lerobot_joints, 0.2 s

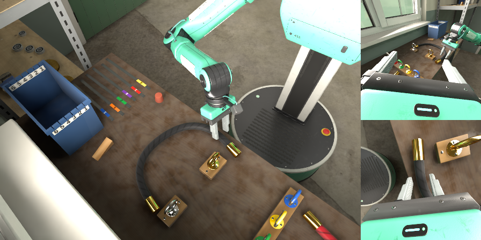R joints 41 34 -47 118 -124 94 -21, 527 -113 38, 19 29 -94, 97 -18 14, 40. L joints 4 44 20 132 -81 61 -37, 483 275 275, 56 -81 -17, -82 -53 -20, 110. Torso joints 538. Camera 927 88 805, -39 -37 -84, -62 78 -6
{"right_j1.pos": 41.1, "right_j2.pos": 34.2, "right_j3.pos": -46.7, "right_j4.pos": 117.5, "right_j5.pos": -123.8, "right_j6.pos": 94.5, "right_j7.pos": -20.7, "right_grip.pos": 36, "left_j1.pos": 3.9, "left_j2.pos": 44.1, "left_j3.pos": 20.0, "left_j4.pos": 131.8, "left_j5.pos": -81.4, "left_j6.pos": 61.3, "left_j7.pos": -37.4, "left_grip.pos": 100, "t1.pos": 538.3}

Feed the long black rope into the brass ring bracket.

{"right_j1.pos": 40.3, "right_j2.pos": 33.8, "right_j3.pos": -47.7, "right_j4.pos": 116.2, "right_j5.pos": -125.2, "right_j6.pos": 92.9, "right_j7.pos": -21.3, "right_grip.pos": 35, "left_j1.pos": 3.9, "left_j2.pos": 44.1, "left_j3.pos": 20.0, "left_j4.pos": 131.8, "left_j5.pos": -81.3, "left_j6.pos": 61.3, "left_j7.pos": -37.4, "left_grip.pos": 100, "t1.pos": 538.3}
